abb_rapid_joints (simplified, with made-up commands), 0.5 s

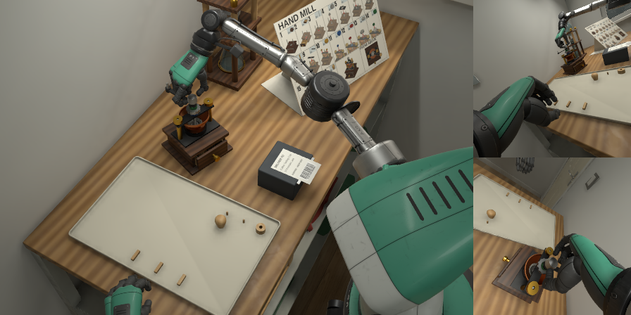R joints 122 48 -97 34 126 -92 -67, 619 -430 1049, 0 0 -100, 53 85 0, 19, tips 17 23 106, 17 70 108, 7 44 74, -9 40 66, -21 39 60. L joints 67 48 -43 94 115 -57 -35, 564 85 968, 1 -55 -83, -41 76 -51, 16, tips 15 -32 124, 21 -62 125, 4 -62 125, -13 -63 122, -28 -65 109. Torso joints 174. Base. Camera 256 473 2004, 16 -61 -78, -97 -25 -1
T_ROB_R: MoveAbsJ [122.3,47.8,-96.7,34.0,125.5,-92.2,-66.9], v10, fine, tool0;
T_ROB_R: g_MoveTo 18.6;
T_ROB_R: Set_thumb [17.0,23.4,106.4];
T_ROB_R: Set_index [17.0,70.4,107.8];
T_ROB_R: Set_middle [6.7,43.5,74.4];
T_ROB_R: Set_ring [-9.5,40.1,65.7];
T_ROB_R: Set_little [-20.9,39.0,59.5];
T_ROB_L: MoveAbsJ [66.7,47.9,-43.2,94.3,114.6,-57.1,-34.8], v10, fine, tool0;
T_ROB_L: g_MoveTo 15.6;
T_ROB_L: Set_thumb [15.3,-31.6,124.3];
T_ROB_L: Set_index [21.0,-62.3,125.0];
T_ROB_L: Set_middle [3.8,-62.1,125.3];
T_ROB_L: Set_ring [-12.6,-62.6,121.6];
T_ROB_L: Set_little [-27.8,-65.0,109.2];
Set_torso [174.0];
Set_base [0.0,0.0,0.0];

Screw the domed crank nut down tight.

T_ROB_R: MoveAbsJ [122.4,47.6,-96.8,33.7,125.4,-92.2,-66.7], v10, fine, tool0;
T_ROB_R: g_MoveTo 11.0;
T_ROB_R: Set_thumb [17.0,28.4,106.4];
T_ROB_R: Set_index [17.0,65.4,107.8];
T_ROB_R: Set_middle [6.7,43.5,73.6];
T_ROB_R: Set_ring [-9.5,40.2,64.9];
T_ROB_R: Set_little [-20.7,38.9,59.5];
T_ROB_L: g_MoveTo 15.7;
T_ROB_L: Set_thumb [15.4,-31.4,124.3];
T_ROB_L: Set_index [21.0,-62.4,124.8];
T_ROB_L: Set_middle [3.9,-62.6,125.0];
T_ROB_L: Set_ring [-12.6,-63.1,121.7];
T_ROB_L: Set_little [-27.8,-64.2,109.2];
